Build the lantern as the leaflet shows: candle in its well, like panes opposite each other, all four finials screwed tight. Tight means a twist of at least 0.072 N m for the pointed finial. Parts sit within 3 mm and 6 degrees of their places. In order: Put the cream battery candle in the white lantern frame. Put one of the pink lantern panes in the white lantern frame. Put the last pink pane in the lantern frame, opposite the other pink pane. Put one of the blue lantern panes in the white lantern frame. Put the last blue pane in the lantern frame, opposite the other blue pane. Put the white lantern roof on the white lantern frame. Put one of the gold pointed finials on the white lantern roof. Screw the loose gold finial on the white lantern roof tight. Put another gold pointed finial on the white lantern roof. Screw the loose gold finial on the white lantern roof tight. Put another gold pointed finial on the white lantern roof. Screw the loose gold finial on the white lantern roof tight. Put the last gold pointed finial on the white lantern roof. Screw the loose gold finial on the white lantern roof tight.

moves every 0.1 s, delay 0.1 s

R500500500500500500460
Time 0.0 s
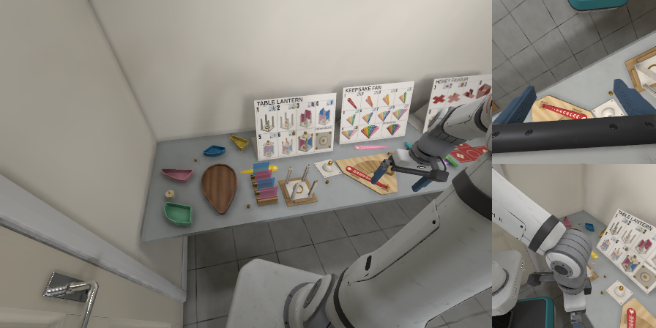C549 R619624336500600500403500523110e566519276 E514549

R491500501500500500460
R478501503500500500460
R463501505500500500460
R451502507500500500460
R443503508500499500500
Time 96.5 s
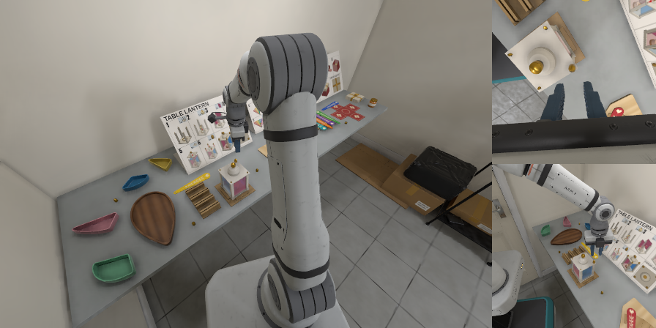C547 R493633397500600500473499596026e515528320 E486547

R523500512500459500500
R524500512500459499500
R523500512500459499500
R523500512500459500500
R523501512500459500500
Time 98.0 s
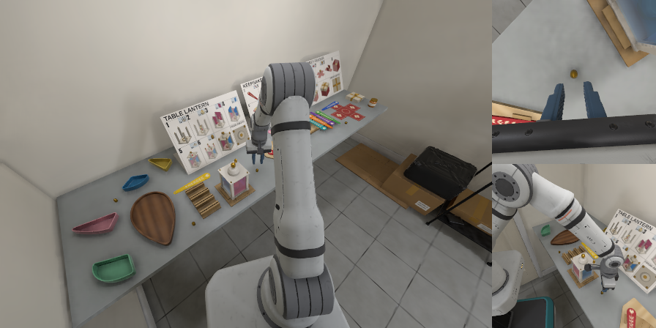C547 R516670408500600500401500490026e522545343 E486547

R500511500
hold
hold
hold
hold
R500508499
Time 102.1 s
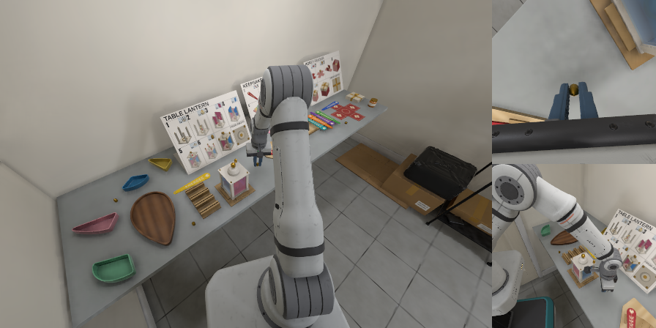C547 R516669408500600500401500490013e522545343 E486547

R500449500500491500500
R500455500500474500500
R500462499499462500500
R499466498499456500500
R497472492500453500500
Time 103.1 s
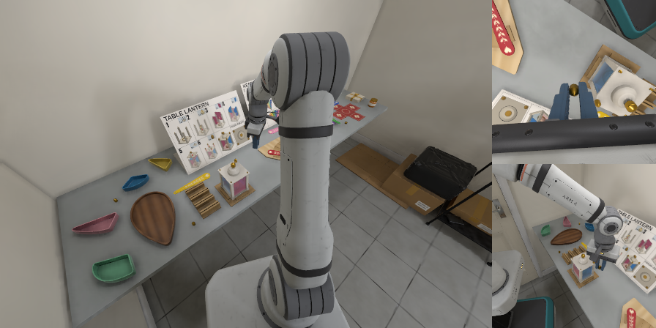C547 R511633398500600500479500402013e523527319 E486547

R485500467500449500500
R486501468499449500500
R489507474499451500500
R493515483500456501500
R497518492500465501500
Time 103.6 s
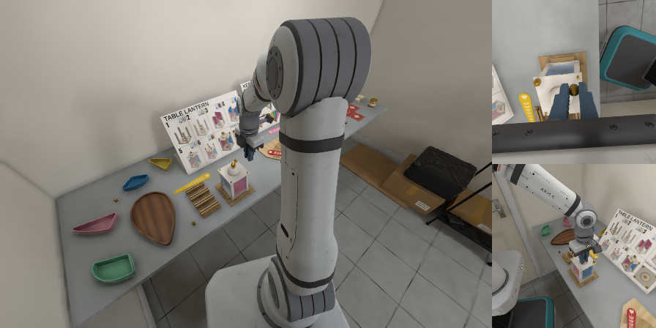C547 R504635381500600500568500427013e521522308 E486547

R499515497500476500500
R499509499500486500500
R500504500500494500500
hold
hold
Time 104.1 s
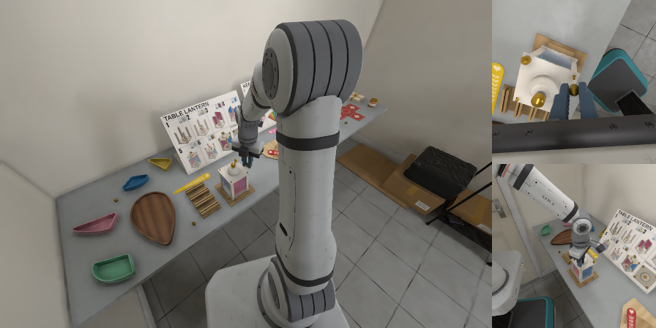C547 R503641379500600500592500460013e520523310 E486547

hold
R500509499
R499518499
R499520500
R500517500
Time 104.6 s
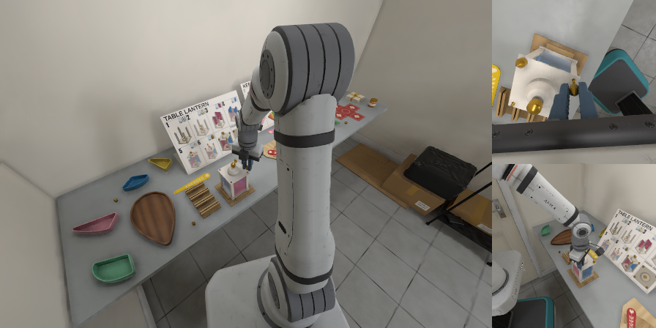C547 R503647379500600500591500460013e520524313 E486547

R500512499
R500508499
hold
R500501500
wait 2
R500501500500525500500
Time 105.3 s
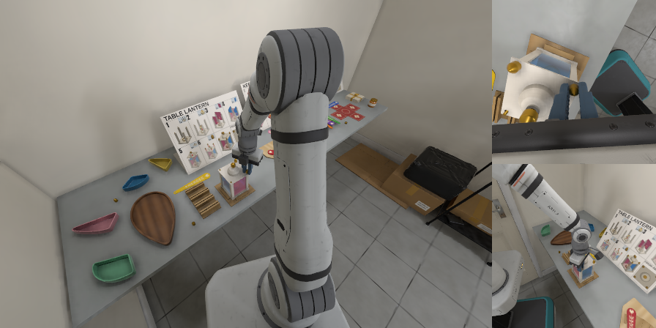C547 R503651379500600500591500460013e519526316 E486547

R500501500500549500500
R500501500500558500500
R500502500500560500500
R500502501500560500500
R500502501500559500500
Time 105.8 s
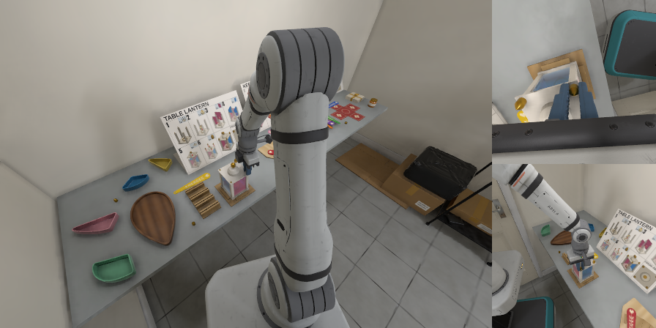C547 R503651379500600500545500411013e519526316 E486547

R500502501500559500500
R500502501500560500500
R500502501500560500500
R500502501500560500500
R500502501500560500500
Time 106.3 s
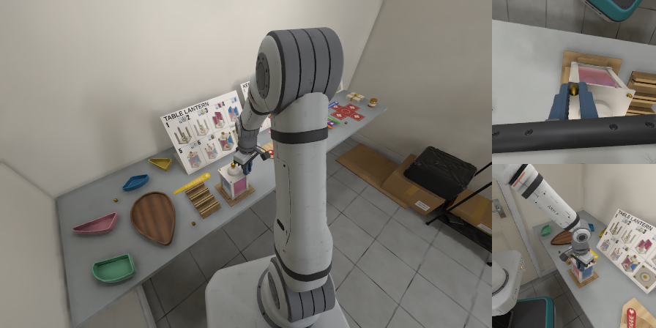C547 R503651379500600500431501428013e518526317 E486547

R500502501500560501500
R501502501500560501500
R501502501500559500500
R501502501500559500500
R501502501500560500500
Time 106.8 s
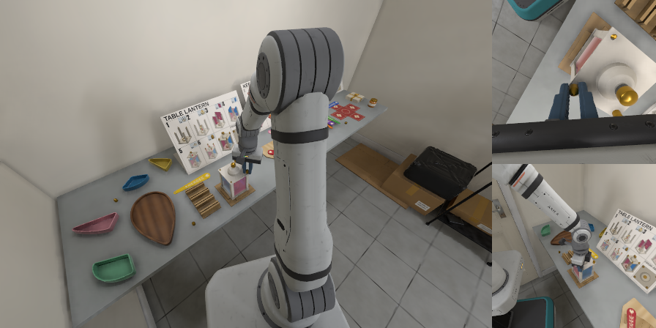C547 R503651379500600500405500531013e519526317 E486547

R501502501500560500500
R501502500500560500500
R501502500500560500500
R501502500500560500500
R501502500500559500500
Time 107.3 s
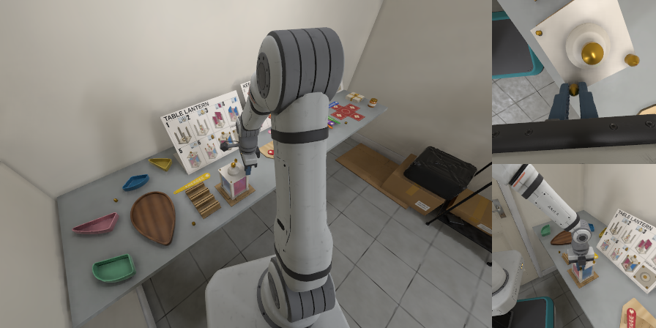C547 R503651379500600500487500599013e519526317 E486547

R501502500500555500500
R501502500500535500500
R501502500500513500500
hold
hold
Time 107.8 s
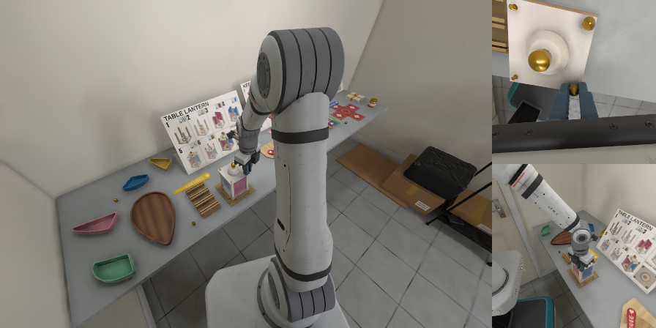C547 R503651379499600500558500581013e519526316 E486547

R500500500
hold
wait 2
R500500500500500500514
R500500500500500500507
hold
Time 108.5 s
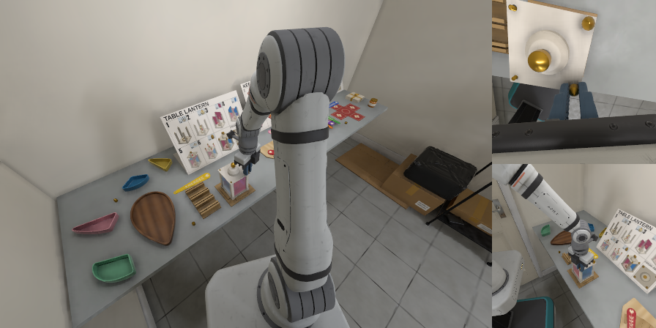C547 R503651379500600500558500581013e519526316 E486547

hold
R500500500500498500500
R501500500500481500500
R501501500500458500500
R500501500500446500500
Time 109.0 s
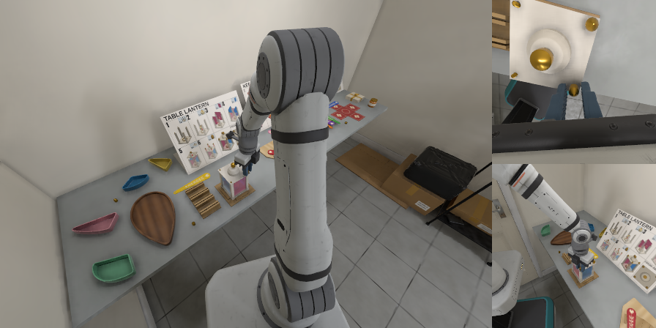C547 R503651379500600500548500588020e519526316 E486547

R500501501500443500500
R500500501500442500500
R500500500500442500500
R499500500500443500500
R499500500500443500500
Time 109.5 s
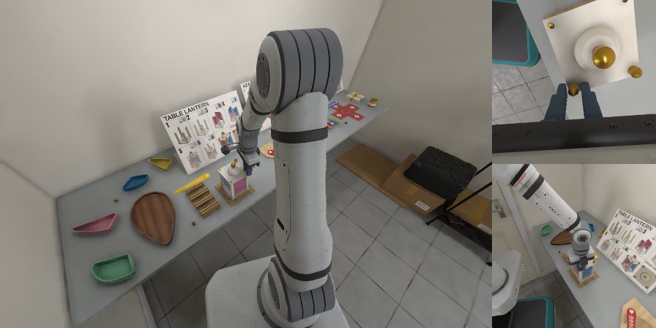C547 R503652379500600500447500585020e519526317 E486547

R500500500500442500500
R500500500500442500500
R500500499500443500500
R500500499500443500500
R500499500500442500500
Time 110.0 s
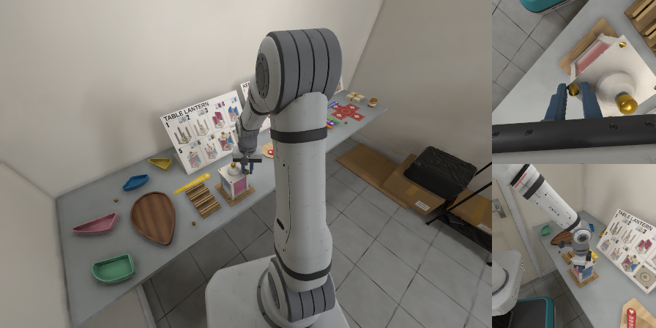C547 R503652379500600500400500492020e518526317 E486547

R500499500500442500500
R500500500500443500500
R500500500500443500500
R500500500500443501500
R500500500500442501500
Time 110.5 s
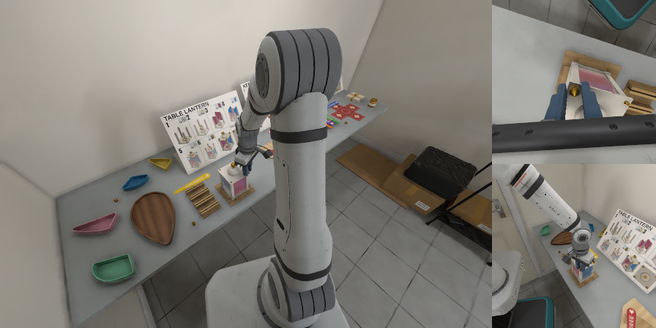C547 R503652379500600500451500413020e518526317 E486547

R500500500501442500500
R500500500501443500500
R500500500500443500500
R500500500500442500500
R500500500500442500500
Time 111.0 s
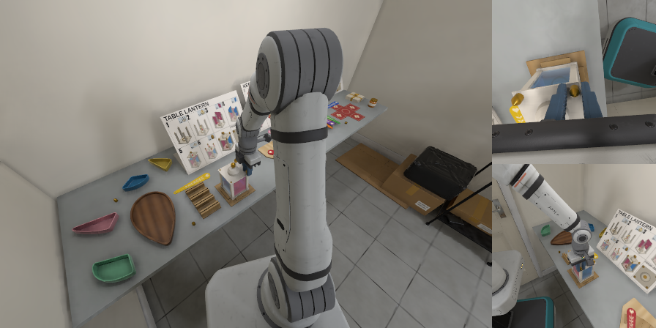C547 R503652379500600500564500423020e518526317 E486547

R500499499500444500500
R500499500500462500500
R500500500
hold
R500500500500500500500
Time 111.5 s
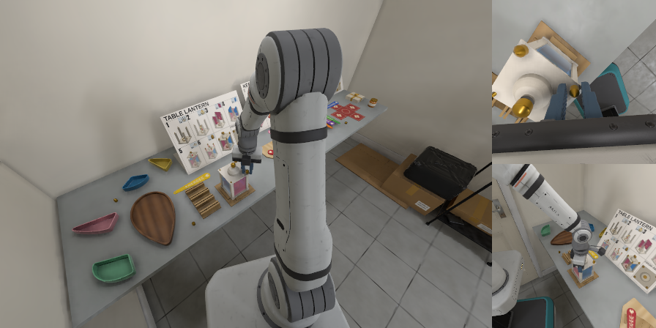C547 R503652379500600500599500490020e518526317 E486547

hold
R500500500500500500480
hold
hold
hold
hold
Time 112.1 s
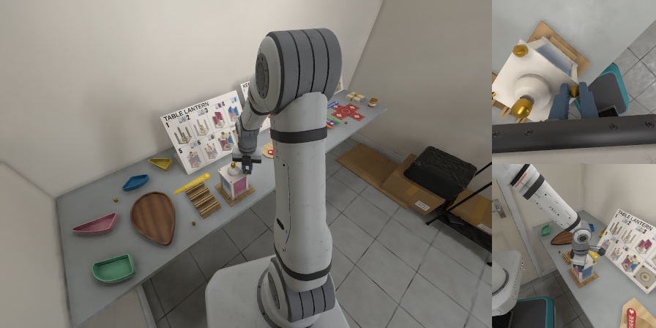C547 R503652379500600500600500490013e518526317 E486547

hold
R500500500500502500500
R500500500500520500500
R500500500500542500500
R500500500500554500500
R500500500500557500500
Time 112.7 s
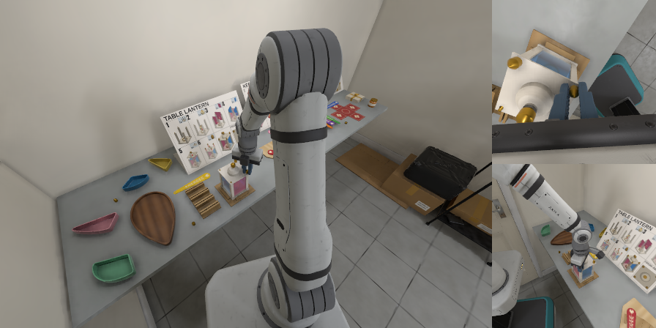C547 R503652379500600500591500460013e518526317 E486547

R500499500500558500500
R500499500500558500500
R500499500500557500500
R499499500500557500500
R499499500500557500500
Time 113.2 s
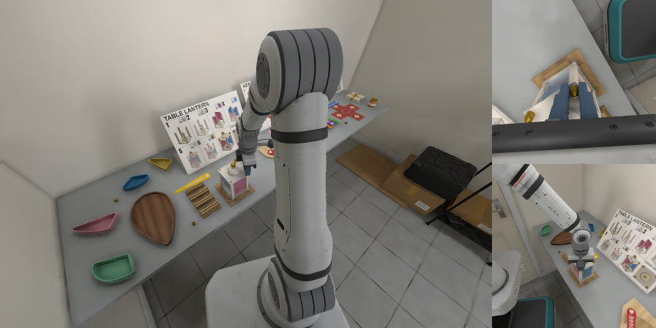C547 R503652379500600500507500400013e519526317 E486547

R499500500500557500500
R500500500500558500500
R500500500500558500500
R500499501500558500500
R500499501499557500500
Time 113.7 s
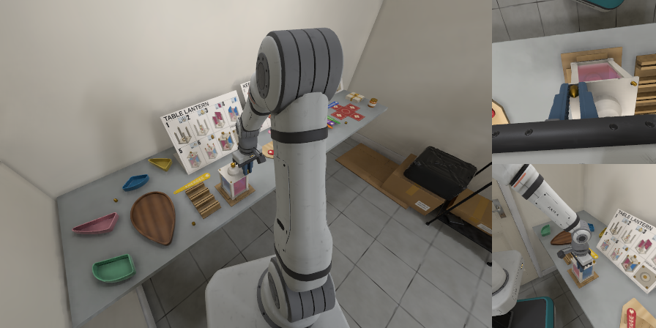C547 R503652379500600500415500448013e519526317 E486547

R500499500500557500500
R500500500500558500500
R500499500500558500500
R500499501500557500500
R500499501500557500500
